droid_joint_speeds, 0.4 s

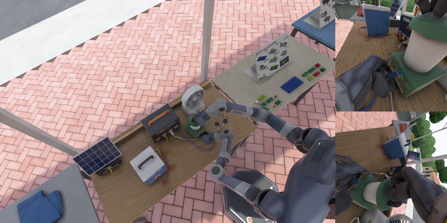R joints 9 76 -53 57 68 -68 -56, 661 14 211, 45 -5 -89, 10 100 -1, 1, tips 15 35 125, 16 58 125, 7 43 74, -10 40 66, -21 39 60. L joints -3 60 -86 60 8 -92 161, 624 20 32, 67 -14 -73, -23 -97 -1, 1, tips 15 -34 106, 19 -56 109, 6 -45 63, -11 -43 56, -22 -41 51. Torso joints 551. Base. Camera 308 483 1426, 42 -27 -87, -71 -69 -13

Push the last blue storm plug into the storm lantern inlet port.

[0.02, 0.01, -0.06, 0.00, 0.04, 0.04, 0.00, 0.99, 0.000, 0.000, 0.000, 0.000, 0.000, 0.000, 0.000, 0.000, 0.000, 0.000, 0.000, 0.000, 0.000, 0.000, 0.000, -0.11, 0.03, 0.09, -0.12, 0.10, -0.11, -0.03, 1.00, 0.000, 0.000, 0.000, 0.000, 0.000, 0.000, 0.000, 0.000, 0.000, 0.000, 0.000, 0.000, 0.000, 0.000, 0.000, 0.001, 0.000, 0.000, 0.000]
